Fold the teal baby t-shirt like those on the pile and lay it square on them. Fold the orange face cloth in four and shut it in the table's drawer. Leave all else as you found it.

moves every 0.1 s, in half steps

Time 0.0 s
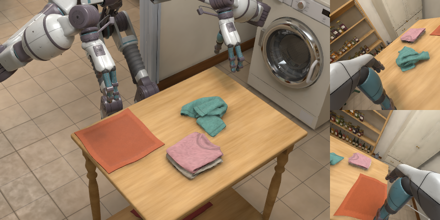C542 R455764576500600500545500411119t521486652i530630654m506630655e348773614 L572786651500600500455500589119t522514652i530370654m506370654e620789755

hold
Rt500503501i500497501m500496500 L501498494500502500500t500497501i500503501m500504500
R504502501t500507501i500493501m500493500 L502496488502506500500t500493501i500507501m500507500e505486495
R506506501t500510501i500490501m500490500 L501494476504512501500t500490501i500510501m500510500e508472487
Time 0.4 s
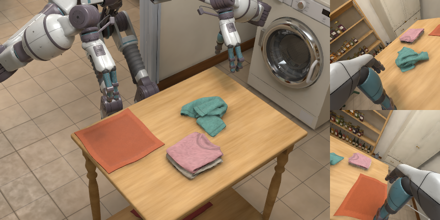C542 R455764576500600500545500411113t521491653i530624655m506625654e349773614 L572785650500600501458499591113t522509653i530376655m506375654e620788754

R508508499500502500500t500511500i500490500m500489500 L503492464506516501500t500489500i500510500m500511500e506474473
R512510500t500510500i500490500m500489500 L503490452508522501500t500490500i500510500m500511500e500488456
R514512500500502500500t500511500i500490500m500489500 L502490444510526501500t500490500i500510500m500511500
R516514500500504500500t500511500i500489500m500489500 L499490437512528504500t500489500i500511500m500511500
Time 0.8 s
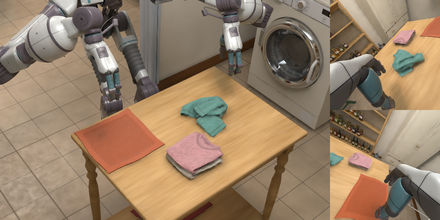C542 R458766576500600500543500410086t521505653i530611655m506611654e350774613 L572783639500600508474493596086t522496653i530389655m506389654e621785745

R516514500t500511500i500490500m500489500 L495492437512528504500t500488500i500510500m500511500
R518514503500502500500t500511500i500490500m500489500 L492494440510528501500t500488500i500510500m500511500
R518514503500502500500t500511500i500489500m500489500 L490496442510528501500t500489500i500511500m500511500
R518514503500502500500t500510500i500489500m500489500 L486498443510530501500t500490500i500511500m500511500
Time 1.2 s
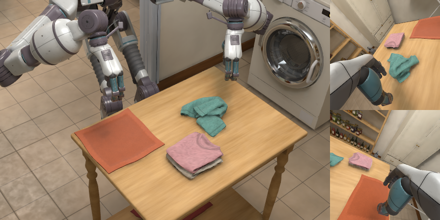C542 R462769576500600500542500409059t521518653i530597655m506597655e354776612 L570782627501599517495484598059t522482653i530403655m506403655e618785730

R518514501500502500500t500509500i500495500m500495500 L482498445510530501500t500492500i500505500m500505500e487482437
R518516501500504500500t500502500i500495500m500495500 L479500448510528501500t500498500i500505500m500505500e493466449
R518516503t500502500 L477498452510528501500t500498500e491466448
R520516505498504500500i500496500m500498500 L472500456510528501500i500504500m500501500e482480441
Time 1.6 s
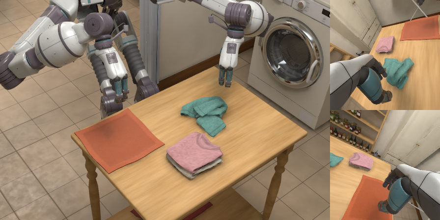C542 R465772576500600500540500408048t521523653i530591655m506591655e357777611 L566782617505597524516475596048t522477653i530409655m506409654e615779717

R522516503498506500500t501512498i500491498m500496499e511498494 L466502457510528499500t500488498i500509498m500504499
R522518501500506500500t500502500i500500499m500499500e509490493 L464506458511528495500t500498500i500500499m500501500e477480438
R520518501500506500500i500502500e507490493 L462506458509528493500i500498500e482464445
R522518503500508498500m500502501e513498492 L460512458509528493500m500498501e480466445
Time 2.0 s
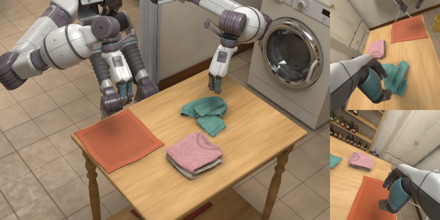C542 R470776577500600500535500406043t522527653i530590654m506590654e359777609 L558783608514594530534467588043t522473653i530410654m506410654e610774704

R522518503500508498500m500501500 L458514458509528495500m500499500e470478441
R524520503500508500500e517500492 L456520457511528495500e468476441
R524522503500508500500e514488490 L454520457511528495500e472464445
R523522505500508500500e514488490 L452524457509530493500e466472443
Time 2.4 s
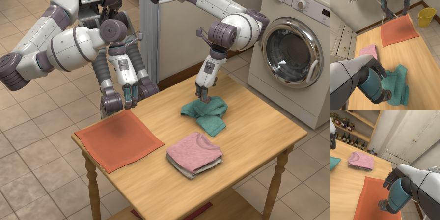C542 R475781577500600500529500404044t521526653i530590655m506590654e363776607 L549787599524591534550458576044t522474653i530410655m506409654e604768692

R524520503500508500500 L452524457509530493500e456488439
R524518503500508500500 L453524461509526495500e454496443
R520520503500506500500e513500494 L458524466508522497500
R516516502500504500500e505488495 L468518473505518497500
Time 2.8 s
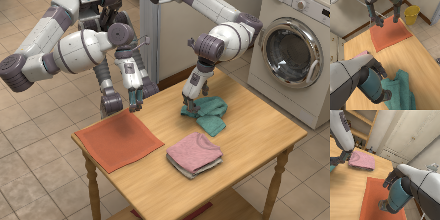C542 R480785578500600500524500403044t521526653i530590655m506590654e367776605 L540792591534587535561451562044t522474653i530410655m506409654e594766680

R512508502498504500500e503484494 L476512482503512496500
R508504503e501490496 L485506492502506498500
L494504497
R500500500
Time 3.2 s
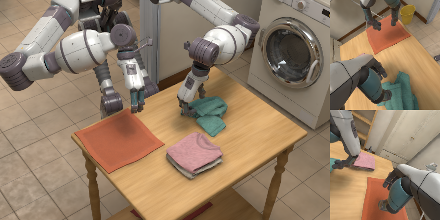C542 R481786578500600500523500403044t521526653i530590655m506590654e368774604 L538793590536586535563450559044t522474653i530410655m506409654e591766676

hold
hold
L502500500
L504500499500496500500
L508504497500490500500
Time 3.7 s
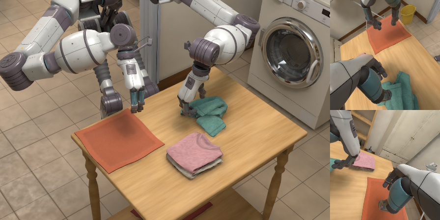C542 R481785578500600500523500403044t521526653i530590655m506590654e367774604 L538793590536587535563450560044t522474653i530410655m506409654e591766676

L512506498500486500500
L514510498498484500500
L516512498498480500500
L518516501500478500500
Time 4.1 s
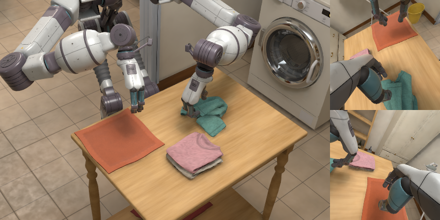C542 R481785578500600500523500403044t521526653i530590655m506590654e367774604 L541795589532587538555450567044t522474653i530410655m506409654e592767678

L518520501500478500500
L514524502500478500500
L512526504500476500500
L512526504500478500500
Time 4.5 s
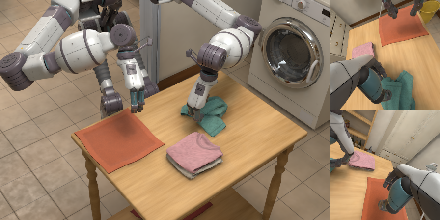C542 R481785578500600500523500403044t521526653i530590655m506590654e367774604 L544800590524587543543450575044t522474653i530410655m506409654e594770680

L509528505500482500500
L507530505498486500500
L505530505498490500500e508510513
L503524505500494500500
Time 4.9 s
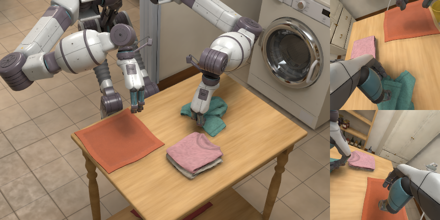C542 R481785578500600500523500403044t521526653i530590655m506590654e367774604 L545806591519587545534451580044t522474653i530410655m506409654e596774683

L499516504500496500500
L497512504
hold
hold
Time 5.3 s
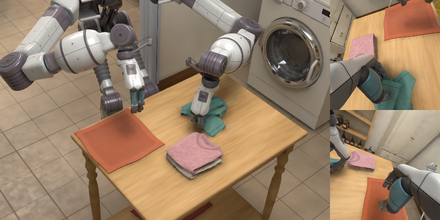C542 R481785578500600500523500403044t521526653i530590655m506590654e367773604 L545808592519587546533451581044t522474653i530410655m506409654e596775684

hold
L502500502
L503500507
L505500511
L505500511
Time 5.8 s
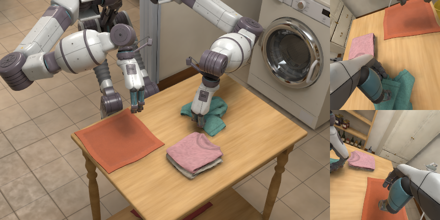C542 R481785578500600500523500403044t521526653i530590655m506590654e367773604 L546808593519587546533451581044t522474653i530410655m506409654e597775685

L503500510
L503500510
L503500510
L503498508
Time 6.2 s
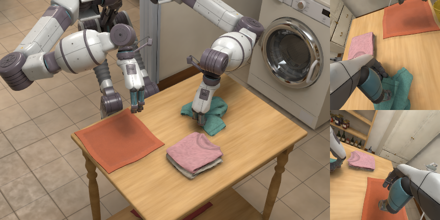C542 R481785578500600500523500403044t521526653i530590655m506590654e367773604 L546808595519587545533451581044t522474653i530410655m506409654e598776687

hold
L502500502
hold
L500500500
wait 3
Lt500497500i500503500m500502500
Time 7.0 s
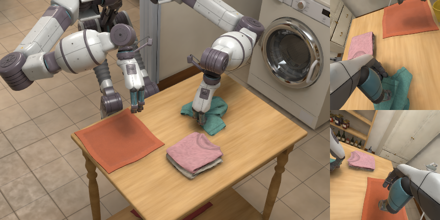C542 R481785578500600500523500403044t521526653i530590655m506590654e367773604 L547808596519587546533451581044t522474653i530410655m506409654e599776688

Lt500495500i500505500m500505500
Lt500495500
Lt500495500i500505500m500505500
Lt500496500i500505500m500505500
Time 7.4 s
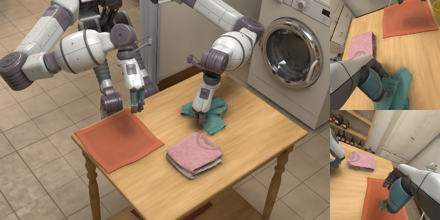C542 R481785578500600500523500403044t521526653i530590655m506590654e367773604 L547808596519587546533451581033t522468653i530416655m506415654e599776688

Lt500496500i500505500m500505500
Lt499496500i500505500m500505500
Lt499496500i500505500m500505500
Lt500496500i500505500m500505500
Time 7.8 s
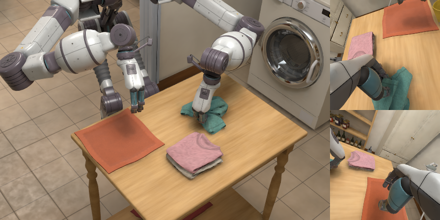C542 R481785578500600500523500403044t521526653i530590655m506590654e367773604 L547808596519587546533451581022t521464653i530422655m506421654e599776688

Lt500496500i500505500m500505500
Lt500496500i500505500m500505500
Lt500496500i500505500m500505500
Lt500495500i500506500m500505500
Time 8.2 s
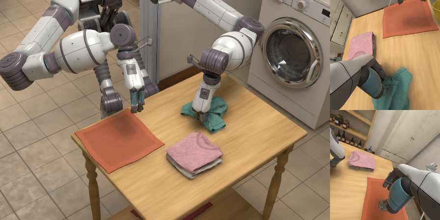C542 R481785578500600500523500403044t521526653i530590655m506590654e367773604 L547808596519587546533451581012t521459653i530428655m506427655e599776688

Lt500495500i500506500m500505500
Lt500495500i500506500m500505500
Lt500495500i500506500m500505500
Lt500494500i500507500m500506500
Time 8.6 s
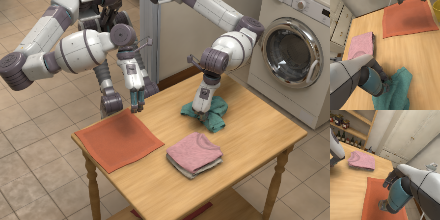C542 R481785578500600500523500403044t521526653i530590655m506590654e367773604 L547808596519587546533451581002t522455654i530433656m506433655e599776688

Lt500494500i500507499m500506500
Lt500492499m500506499
Lt501484495i499512496m500505497
Lt503469488i499521491m501510494
Lt505457480i498530486m501514492
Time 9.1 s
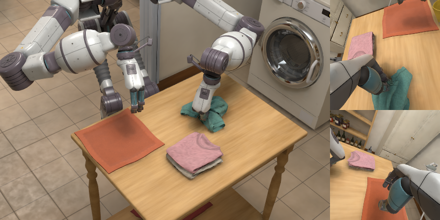C542 R481785578500600500523500403044t521526653i530590655m506590654e367773604 L547808596519587546533451581000t521454655i528435656m506437655e599776688

Lt506457480i500530486
hold
hold
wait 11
L502496500
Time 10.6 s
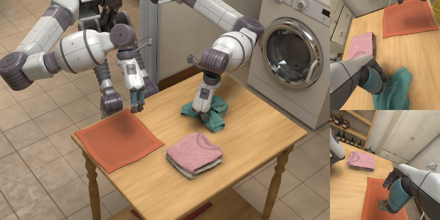C542 R481785578500600500523500403044t521526653i530590655m506590654e367773604 L547808596519587546533451581000t522453654i530435656m504440653e599776688

L504492501498500500500
L506486501496502501500
L506484501495502503500
L510478499493502503500
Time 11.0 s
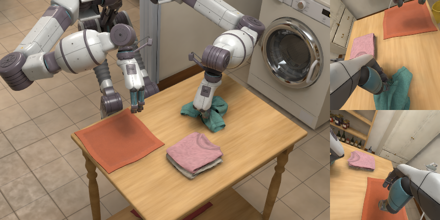C542 R481785578500600500523500403044t521526653i530590655m506590654e367773604 L548806596518588543534453581000t522453654i530435656m504440653e600775689

L512474500492502503500
L512472500492504503500
L510474501493504503500
L510476501493502503500
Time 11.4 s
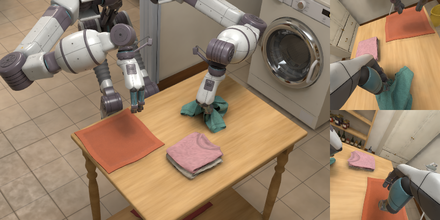C542 R481785578500600500523500403044t521526653i530590655m506590654e367773604 L550800595517591538537458583000t522453654i530435656m504440653e602774691

L508478499493502503500
L506486499
L504490501498502502500
hold
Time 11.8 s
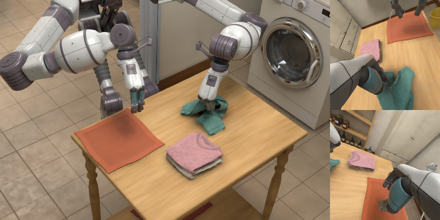C542 R481785578500600500523500403044t521526653i530590655m506590654e367773604 L551797595516592535539462584000t522453654i530435656m504440653e603773693

hold
hold
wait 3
R506502503 L502500498498502500500
R511504508502502500500 L506500499498504502500
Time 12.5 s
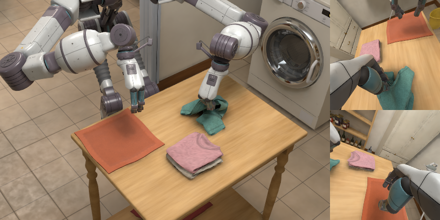C542 R481785578500600500523500403044t521526653i530590655m506590654e368774604 L551797595516593534539462584000t522453654i530435656m504440653e603773693

R520508513502506500500e518492490 L510500499495506503500
R526510516500508500500e520476487 L512498498495508503500
R533512521500508500500e527470484 L516498498493512505500
R539514526500508500500e535472481 L519498497493514505500
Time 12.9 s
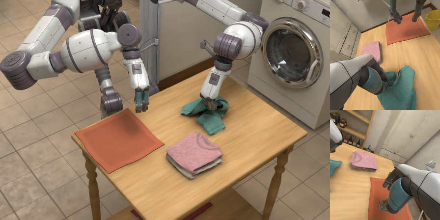C542 R486788582500600500518500402044t521526653i530590655m506590654e372770602 L554796594516594530546466582000t522453654i530435656m504440653e605774695

R542514528500510500500e541472480 L521498497491514505500
R543514526500510500500e541470482 L519498497491514507500
R541514526500510500500e545468482 L518498499491514507500
R541514526500510500500e545468482 L520500499493514505500
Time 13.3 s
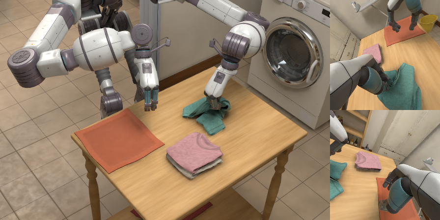C542 R495791587500600500511500401044t521526653i530590655m506590654e382764598 L558796593514596522555474579000t522453654i530435656m504440653e606775698

R541516526500510500500e549468485 L519500497493516505500e508502513
R543514526500510498500e550466487 L519498495491516505500
R540514528500510500500e550466487 L519498497491514507500
R540514528502510500500e552466487 L520500499493514507500
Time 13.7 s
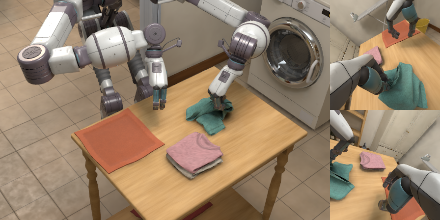C542 R504794593500600500503500400044t521526653i530590655m506590654e392757595 L562796592513598515565480573000t522453654i530435656m504440653e608776701

R535512523502508500500e546462490 L518500499493512505500
R530510518500508500500e537462493 L514500498493510503500
R522506513e529468496 L508498499495508503500
R515504510500504500500e517476496 L506498501498506502500
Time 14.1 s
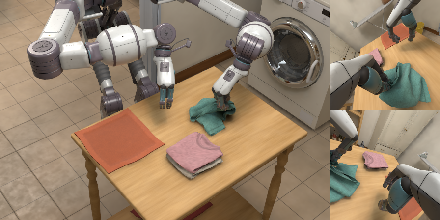C542 R511796597500600500497500400044t521526653i530590655m506590654e401749593 L565796592510599510571486569000t522453654i530435656m504440653e609777703

R505504505e510488499
R502500500e504494501 L502500498
hold
hold
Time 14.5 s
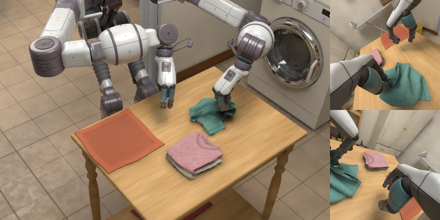C542 R512796598500600500496500400044t521526653i530590655m506590654e402747593 L565796592510599510572486568000t522453654i530435656m504440653e609777703

hold
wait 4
R503500496500498498500e492492499
R507500493501494496500e488486500
R512500490503492492500e484492502
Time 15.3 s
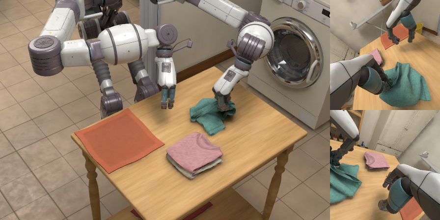C542 R512797597501600501498501400044t521526653i530590655m506590654e401746593 L565796592510599510572486568000t522453654i530435656m504440653e609778703

R516498486504490488500
R520502485504486486500
R525502483504484484500
R526504486504484484500
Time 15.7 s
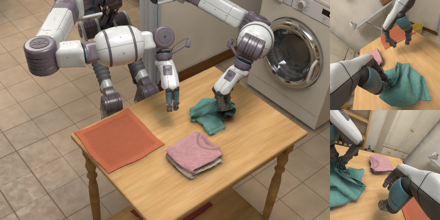C542 R517797594510599504508503400044t521526653i530590655m506590654e397747593 L565796592510599510572486568000t522453654i530435656m504440653e609778703

R526506490504482484500
R527508492503482482500
R527506492503484482500
R527508492505484482500
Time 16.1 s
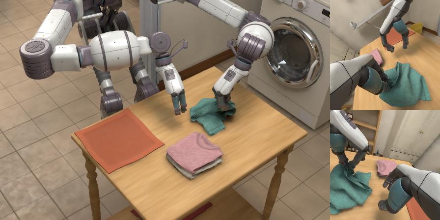C542 R523798592520598508521504402044t521526653i530590655m506590654e393752594 L565796592510599510572486568000t522453654i530435656m504440653e609778703

R529508494505482482500
R529510496504482484500
R529512498504484484500
R530516500506484485500
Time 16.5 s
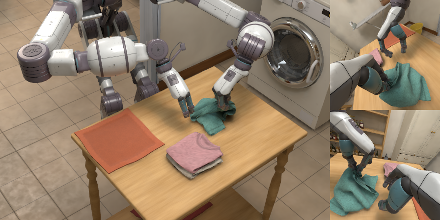C542 R530800591529595514533504406044t521526653i530590655m506590654e390756595 L565796592510599510572486568000t522453654i530435656m504440653e609778703

R534522503506484485500
R533526507504486486500
R529532510504488488500
R522530513
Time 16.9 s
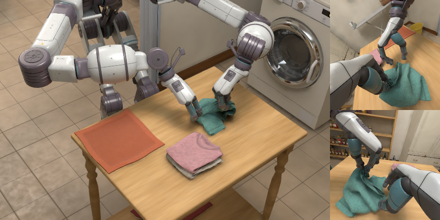C542 R537805593536591521543504410044t521526653i530590655m506590654e390762595 L565796592510599510572486568000t522453654i530435656m504440653e609778703

R514528512
R511520510
R507516507
hold
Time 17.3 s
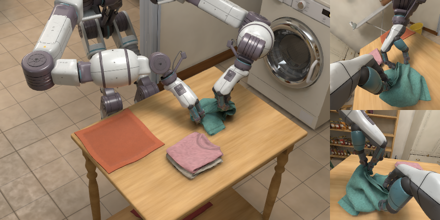C542 R540809595537591521544503410044t521526653i530590655m506590654e392765595 L565796592510599510572486568000t522453654i530435656m504440653e609778703

hold
hold
R500500500t500502500i500498500m500499500
R500502498t500505500i500495500m500495500
hold
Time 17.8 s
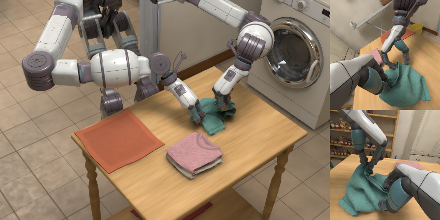C542 R540810594537591521544503410041t522527653i530588655m506589654e392766595 L565796592510599510572486568000t522453654i530435656m504440653e609778703

R502502500t500505500i500495500m500495500
Rt500504500i500495500m500495500
R500502500t500504500i500495500m500495500
Rt500504500i500495500m500495500
